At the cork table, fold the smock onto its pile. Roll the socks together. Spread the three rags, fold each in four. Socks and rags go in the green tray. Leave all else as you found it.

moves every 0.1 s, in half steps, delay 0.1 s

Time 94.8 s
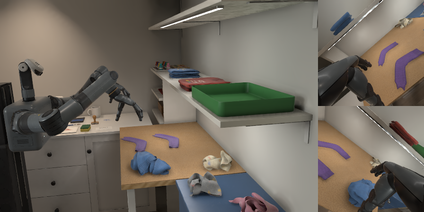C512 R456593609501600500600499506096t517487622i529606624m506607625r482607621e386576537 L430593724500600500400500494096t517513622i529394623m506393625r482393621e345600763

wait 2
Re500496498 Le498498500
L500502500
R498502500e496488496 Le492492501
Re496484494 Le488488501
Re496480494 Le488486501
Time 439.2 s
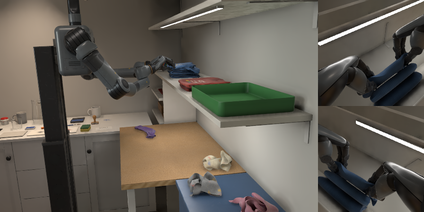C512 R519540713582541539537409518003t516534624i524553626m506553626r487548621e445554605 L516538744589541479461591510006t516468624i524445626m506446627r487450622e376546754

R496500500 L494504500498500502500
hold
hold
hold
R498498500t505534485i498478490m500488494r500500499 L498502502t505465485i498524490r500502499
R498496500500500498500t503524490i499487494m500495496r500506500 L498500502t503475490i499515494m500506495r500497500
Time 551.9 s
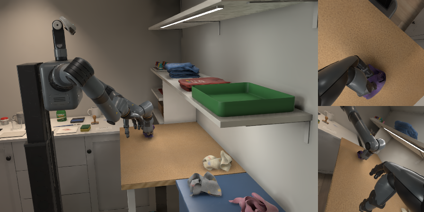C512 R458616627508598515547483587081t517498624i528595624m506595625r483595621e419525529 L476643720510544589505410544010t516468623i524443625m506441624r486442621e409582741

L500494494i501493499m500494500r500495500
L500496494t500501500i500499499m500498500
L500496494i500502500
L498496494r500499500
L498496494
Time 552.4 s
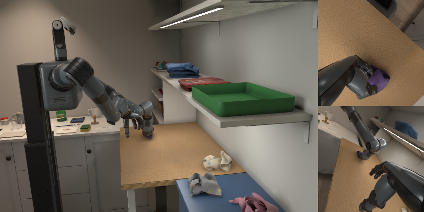C512 R458616627508598515547483587081t517498624i528595624m506595625r483595621e419525529 L476641718510544589505410544027t517475624i526431624m506432624r486432621e409582741

hold
hold
hold
L501494492498500500500t500502500i500498500m500498500r500498500
L499488482496500502500t500507500i501492500m500492500r499492500
L500482474494500502500t500511500i501489500m500488500r499489500
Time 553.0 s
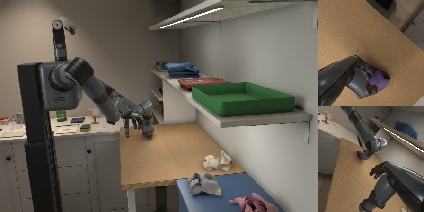C512 R458616627508598515547483587081t517498624i528595624m506595625r483595621e419525529 L476640717510544589505410544027t517475624i525432625m506432624r485431621e410582740

L498476470490498501500i501491500r499491500
L495466482482494501500t500506500
L494458498474492502500r500498500
L493458510472490502500
L493462514472486502500
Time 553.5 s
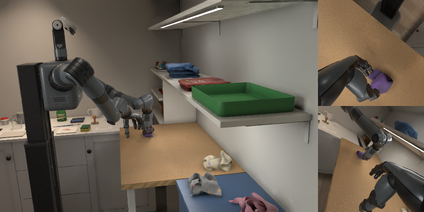C512 R458616627508598515547483587081t517498624i528595624m506595625r483595621e419525528 L475633711507557582505418556049t517486624i527421625m506420624r484420621e409581742

L495468514472484500500
L497472516472484500500
L497474518472484500500
L493478518472484500500e472492524
L491482521472482498500
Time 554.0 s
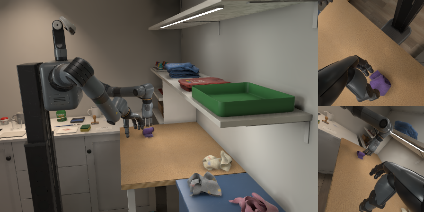C512 R458616627508598515547483587081t517498624i528595624m506595625r483595621e419525528 L473625714497577564496436577050t517487624i527420625m506420624r484420621e402580749

L490486523472484496500
L488490525472484494500
L486492527474484494500
L484494529474484494500
L482494533474482492500
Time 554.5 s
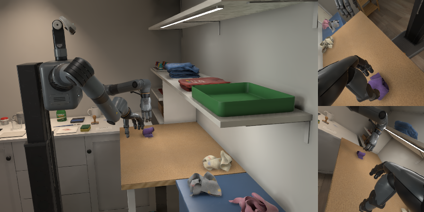C512 R458616627508598515547483587081t517498624i528595624m506595625r483595621e419525529 L470621720492591541481459589050t517487624i527420625m506420624r484420621e391580755

L480494535474482492500
L477496539474482492500
L475496540477480490500
L473496542477480490500
L473498544477480490500
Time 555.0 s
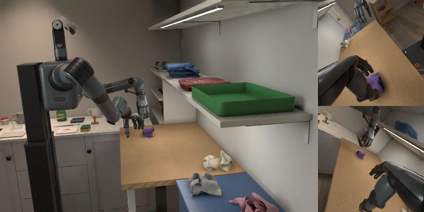C512 R458616627508598515547483587081t517498624i528595624m506595625r483595621e419525528 L464620729495599516463483591050t517487624i527420625m506420624r484420621e374581759

L473500546479480491500
L471500546481480489500
L469500548481480489500
L471500544483482491500
L477500537486484493500
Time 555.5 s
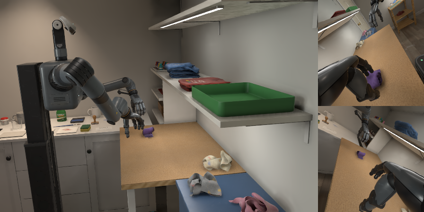C512 R458616627508598515547483587081t517498624i528595624m506595625r483595621e419525528 L457619741505600495446507584050t517487624i527420625m506420624r484420621e356583757

L484500527490488495500
L489502517492492495500
L493502510
hold
hold
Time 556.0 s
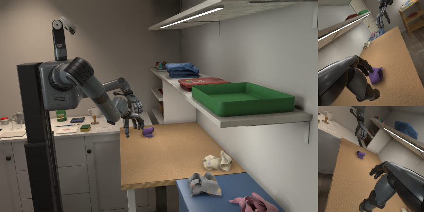C512 R458616627508598515547483587081t517498624i528595624m506595625r483595621e419525529 L453619747511598486439517577050t517487624i527420625m506420624r484420621e349585754

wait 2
B501500500
B510500500
B524500501
B538500501
B547500500
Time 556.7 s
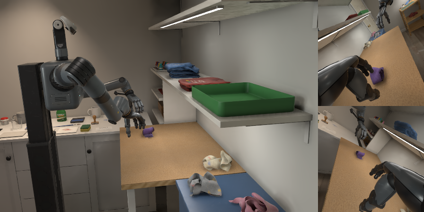C512 R462615628509598515547482587081t517498624i528595624m506595625r483595621e424525529 L456619748511598487439517577050t517487624i527420625m506420624r484420621e354585755

B547500500
L502500500 B539500500
B524500501
hold
hold
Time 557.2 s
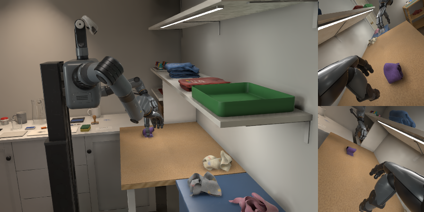C512 R486617631507599515547483587081t517498624i528595624m506595625r483595621e446525532 L480620751510599487438517577050t517487624i527420625m506420624r484420621e375585758

hold
hold
hold
hold
hold
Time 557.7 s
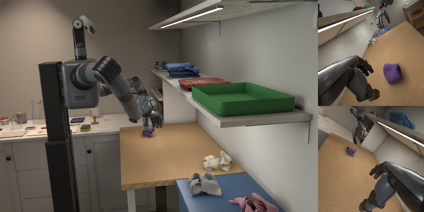C512 R484616631508598515547483587081t517498624i528595624m506595625r483595621e446525532 L478619751511599487438517577050t517487624i527420625m506420624r484420621e375585758

hold
hold
hold
hold
Re492510493
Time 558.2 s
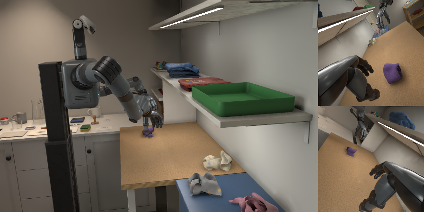C512 R484616631508598515547483587081t517498624i528595624m506595625r483595621e446525532 L478619751511599487438517577050t517487624i527420625m506420624r484420621e375585758

Re487518489
Re489516491
Re487520491
Re485524491
Re485520489
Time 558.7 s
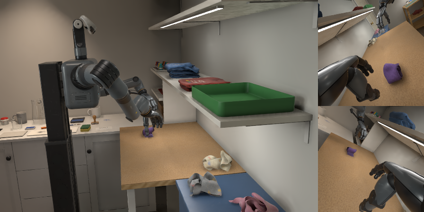C512 R484616631508599515546483587081t517498624i528595624m506595625r483595621e443529530 L478619751511599487438517577050t517487624i527420625m506420624r484420621e375584758

Re486522493
Re487520491
Re485524491
R497500508t500495500i500505501m500505500r500505500 L498500502
R497500518500496500500t500490499i501507501m500511500r499508500 L496498506500498500500
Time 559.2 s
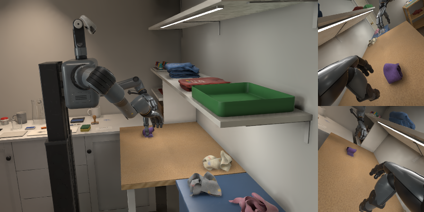C512 R484616631508599515546483587081t517498624i528595624m506595625r483595621e439535528 L478619751511599487438517577050t517487624i527420625m506420624r484420621e375584758

R496498532500494500500t500491498i501506500 L491494511498494500500
R493500546498492502500i501505499r499507500 L487494517498492498500
R490500561496488502500 L482492523498492498500
R487500575496484502500 L478490527498490498500
R486500583496484502500 L478490531498488498500
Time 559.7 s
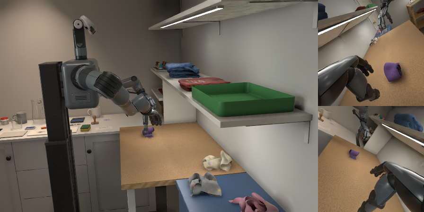C512 R483616641506599514541485590096t517488622i529603625m506606625r482606621e448540532 L475618755512598486435519573050t517487624i527420625m506420624r484420621e371584757

R486500587494484502500 L476490532496488498500
R486500587494484502500 L476490532496488498500
R488500587494484502500 L476492532498488498500
R488502587492484501500 L476492532498488496500
R490502588492484499500 L476492532496488496500
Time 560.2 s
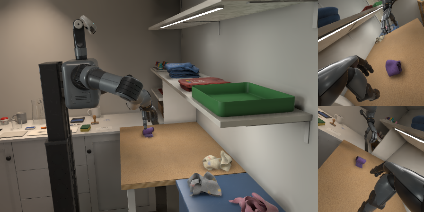C512 R479616662502599510528490595096t517488622i529603624m506606625r482606621e467547550 L470615762516598485428522566050t517487624i527420625m506420624r484420621e364584755

R492502586492484499500 L476492532496488498500
R492502588492484501500 L476492532498488498500
R494506588492484501500 L474494534498488496500
R494510586492486499500 L476494534496490496500
R494516586492486499500 L476494532496490496500
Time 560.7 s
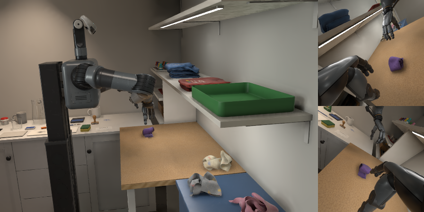C512 R477618689500600501511499599096t517488622i529603624m506606625r482607621e480546577 L463613772522596485421527555050t517487624i527420625m506420624r484420621e359584751

R494522584490486499500 L476494532498490496500
R496526584488486499500e500490612 L476496534498490496500
R496528582488486499500 L478496535496490496500
R497526578490488499500 L478496531498490496500
R496524566492490499500 L480498525498492498500
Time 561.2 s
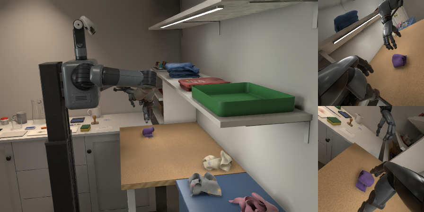C512 R475624712500599489497511599096t517488622i529604624m506606625r482607621e481545608 L457611782528595484417532547050t517487624i527420625m506420624r484420621e356585749

R497518550494492500500 L487498519498494498500
R500514536494494498500 L491496513
R501510522 L493498510500498498500
R501504510
hold
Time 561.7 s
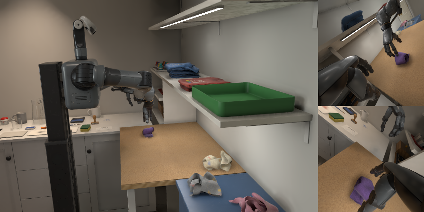C512 R475629725501598482491518598096t517488622i529604624m506606625r482607621e476548625 L453611787531594485416534542050t517487624i527420625m506420624r484420621e355585748

hold
hold
hold
hold
hold
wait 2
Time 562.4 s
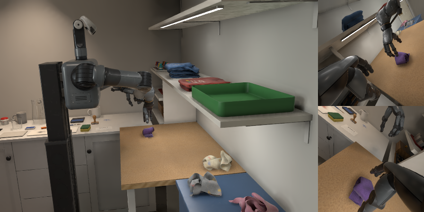C512 R475630725502599483491517598096t517488622i529604624m506606625r482607621e476549625 L453611787531594485416534542050t517487624i527420625m506420624r484420621e355585748

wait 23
R500504500500498500500t500499500i500503499m500501500
R500510502
R500518506502498500500
R500522506502496500500
R500528506502496500500
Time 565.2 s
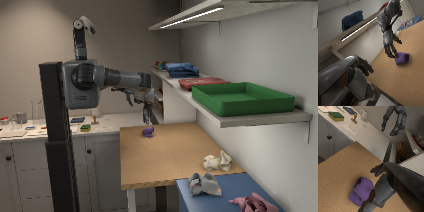C512 R475632726502599484489516598096t517487622i529606623m506607625r482607621e475550626 L453611787531594485416534542050t517487624i527420625m506420624r484420621e355585748

R500532506502496500500
R499536508504498500500e487518511
R500536506504500500500
R500536504504498500500e486534501
R500534502504500500500e486544495
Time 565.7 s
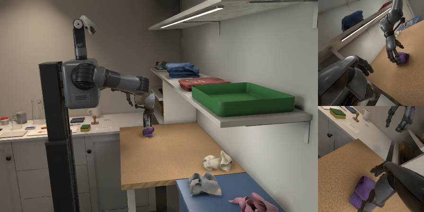C512 R475642727502599486487514598096t517487622i529606623m506607625r482606621e472555629 L453611787531594485416534542050t517487624i527420625m506420624r484420621e355585748

R500530502504500500500
R500524502504500500500
R500518500
R500514500502500500500
hold
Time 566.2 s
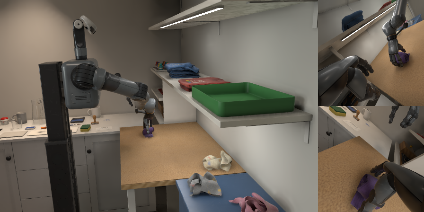C512 R475649728501599489487511598096t517487622i529606623m506607625r482606621e469563628 L453611787531594485416534542050t517487624i527420625m506420624r484420621e355585748

hold
hold
Rt500505502i499495502m500495500r500495500
Rt500511502i499489502m500489500r501489500
Ri499489501m500489500r501489500
Rt500510501i499489500m500489500r501489500
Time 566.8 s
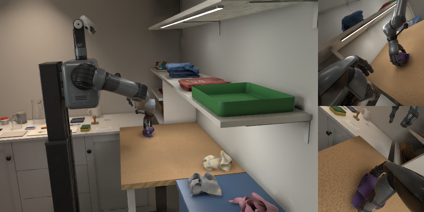C512 R475649728501599489487511599088t517495624i528598625m506599625r483599621e468564628 L453611787531594485416534542050t517487624i527420625m506420624r484420621e355585748

Rt500511500i499491499m500488500r501489500
Rt500510500i499490500m500488500r501489500
Rt500509500i499489500m500488500r501489500
Rt500510500i499488500m500488500r501488500
Rt500509500i499495500m500495500r500495500
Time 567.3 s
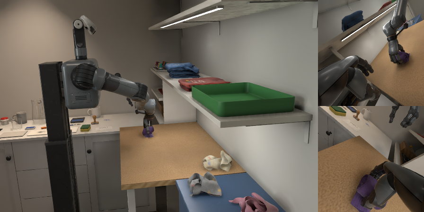C512 R475649728501599489487511599057t517509624i527582625m506582625r484582621e468564628 L453611787531594485416534542050t517487624i527420625m506420624r484420621e355585748

Rt500508500i500495500m500495500r500495500
Rt500508499i499493499m500496499r501493500
Rt501519496i499485497m500491498r501492500
Rt502525493i499482496m500488497r501492500
Rt501515496i499489498m500491499r501493500
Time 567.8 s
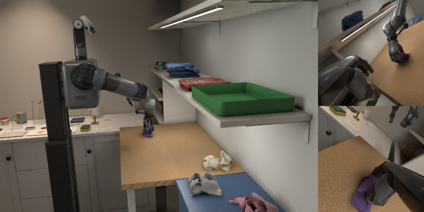C512 R475649728501599489487511599026t517527622i525567623m506571624r485571621e468564628 L453611787531594485416534542050t517487624i527420625m506420624r484420621e355585748

Rt500502500i500496500m500494500r501492500
Rt500495502i500499501m500497501r501493500
Rt500495502i500499501r500494500
Rt500496502m500498501
Rt500497501r500497499
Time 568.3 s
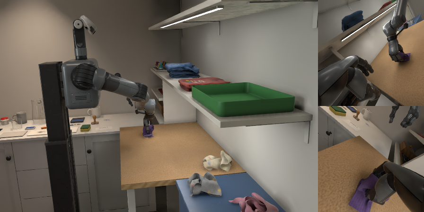C512 R475649728501599489487511599016t517530622i525562624m506563624r486560621e468564628 L453611787531594485416534542050t517487624i527420625m506420624r484420621e355585748

Rr500497499
Rm500498500r500497500
Rt500499500
Ri500500501m500499500
hold
Rt500508499i500495499m500498499
Rt501519495i499488496m500494498r500499500
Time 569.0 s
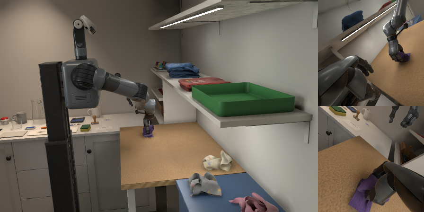C512 R475649728501599489487511599019t517527623i525562625m506561624r487557621e468564628 L453611787531594485416534542050t517487624i527420625m506420624r484420621e355585748

Rt503529490i499483494m500491497
Rt503525490i499485494m500491497r500498500
Rr500497499
Rt503524490i499485494m500491496
Ri499484494m500490496r500497500
Rt503524490
Rt503525490i499483494m500489497r500497500
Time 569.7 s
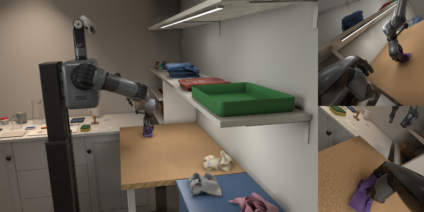C512 R475649728501599489487511599007t517535622i524558624m506558624r487554621e468564628 L453611787531594485416534542050t517487624i527420625m506420624r484420621e355585748

Rm500489496
Rt504526489i499483493r500497499
Rt504527489i499482493m500488496
Rm500488495
Rt504528488r500498500
Rt504529488i498481492m500488495r500497500
hold
R500494498502500500500
R500486498t504530487m500488494r500498499
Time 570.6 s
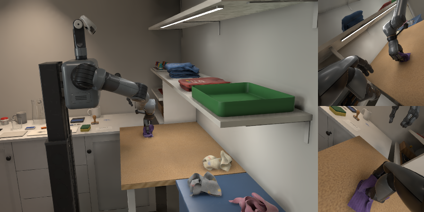C512 R475649728501599489487511599006t517533623i524556625m506556625r487550622e468564628 L453611787531594485416534542050t517487624i527420625m506420624r484420621e355585748

R500480498504502500500t504531487r500498499
R500474498506502500500
R500466496508502501500
R501462492510502501500
R501462490512504501500
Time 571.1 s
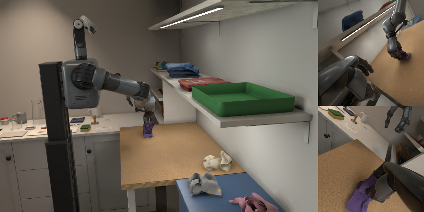C512 R475643728501600494488506599006t517534623i524556625m506556625r487550621e472562624 L453611787531594485416534542050t517487624i527420625m506420624r484420621e355585748

R499464488512504501500i498480491
R499464484512504503500
R499464482514506503500m500487494
R499466480514506501500
R499470478514506501500
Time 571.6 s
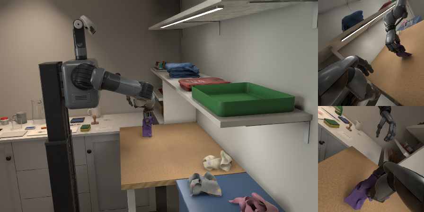C512 R475633724500600506492494600006t517534623i524556625m506556626r487550621e476561612 L453611787531594485416534542050t517487624i527420625m506420624r484420621e355585748

R499474480512504501500
R497482482510504503500
R499486488508504503500
R501490492
R500494496502500500500
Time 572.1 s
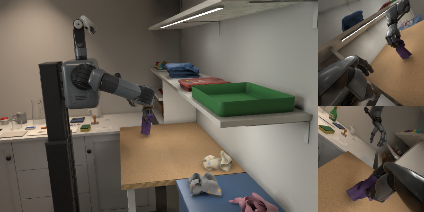C512 R475626720500599517497483599006t516534623i524556625m506557626r487550621e477564601 L453611787531594485416534542050t517487624i527420625m506420624r484420621e355585748

R500500498e502496498
Re502494500
hold
hold
hold
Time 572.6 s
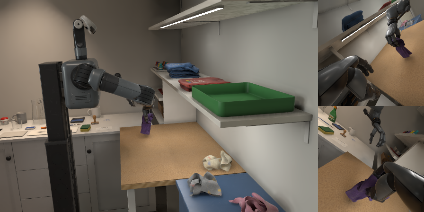C512 R475626719500598517497483598006t516534623i524556625m506557626r487550621e477563600 L453611787531594485416534542050t517487624i527420625m506420624r484420621e355585748

hold
hold
hold
hold
hold
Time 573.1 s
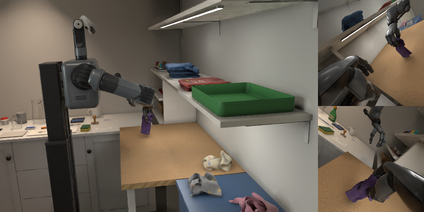C512 R475626719500598517497483598006t516534623i524556625m506557626r487550621e477563600 L453611787531594485416534542050t517487624i527420625m506420624r484420621e355585748

hold
hold
hold
hold
hold
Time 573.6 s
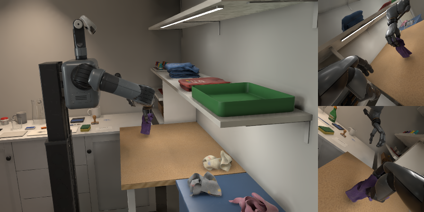C512 R475626719500598517497483598006t516534623i524556625m506557626r487550621e477563600 L453611787531594485416534542050t517487624i527420625m506420624r484420621e355585748

R500496500 L500494500
R500486500e500488500 L500486500e498484502
R500474500e498474500 L500474498e498470502
R498462500e500464500 L500464498e500462500
R498454498e500458498 L500454500e500460502
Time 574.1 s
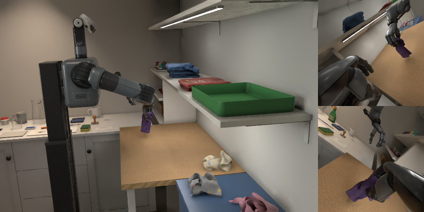C512 R475623719500598517497483598006t516534623i524556625m506557626r487550621e477560600 L453609787531594485416534542050t517487624i527420625m506420624r484420621e354581748

R500448498e502454498 L500448500e500458502
R500454500e502456500 L500454500e500458500
R500460500e500460500 L500460500e500458500
R500462500e500462500 L500460500e500460500
R500460500e500460500 L498458500e500460500
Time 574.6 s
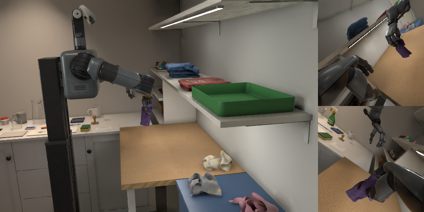C512 R475610719500598517497483598006t516534623i524556625m506557626r487550621e478548600 L453595787531594485416534542050t517487624i527420625m506420624r484420621e354570749

R498458500e500458500 L498458498e500460500
R498460498e500460500 L500462498e500460500
R500462498e500462500 L500462500e500460500
R500462500e500462500 L500460500e500460500
R500460500e500460500 L500460500e500460500
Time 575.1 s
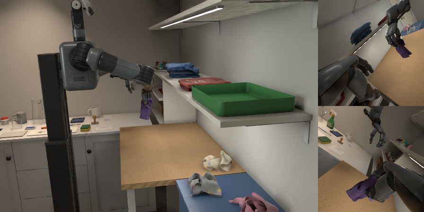C512 R475599719500598517497483598006t516534623i524556625m506557626r487550621e478537600 L453584787531594485416534542050t517487624i527420625m506420624r484420621e354559748

R500460500e500460500 L500460500e500460500
R500458500e500460500 L500460500e500460500
R500462500e500462500 L500462500e500462500
R500462500e500462500 L500462498e500462500
R500464500e498464500 L500464498e500462498
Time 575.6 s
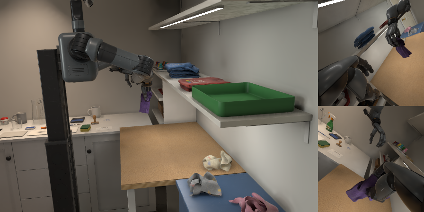C512 R475588719500598517497483598006t516534623i524556625m506557626r487550621e478526600 L453573787531594485416534542050t517487624i527420625m506420624r484420621e354548749

R500472500e496466500 L500472500e502462498
R500484498e498478500 L500484500e502476498
Re500492500
hold
hold
